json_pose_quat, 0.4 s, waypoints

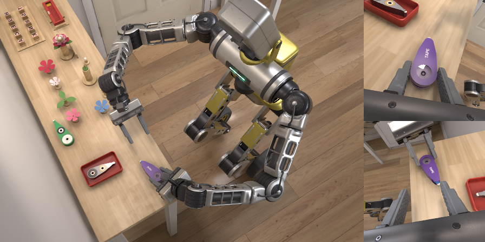R 507 -79 110, 10 76 -64, 99 -14 -1, 54. L 536 55 31, 9 -79 -60, -99 -12 0, 44. Base. Camera 756 411 1272, -31 -33 -89, -75 67 1
{"right": {"position": [0.507, -0.079, 0.110], "rotation": [0.279, -0.686, -0.593, -0.317], "gripper": 0.054}, "left": {"position": [0.536, 0.055, 0.031], "rotation": [0.296, 0.669, -0.595, 0.333], "gripper": 0.044}, "base": [0.000, 0.000, 0.000]}

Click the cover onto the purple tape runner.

{"left": {"position": [0.536, 0.055, 0.020], "rotation": [0.295, 0.670, -0.595, 0.332], "gripper": 0.034}}
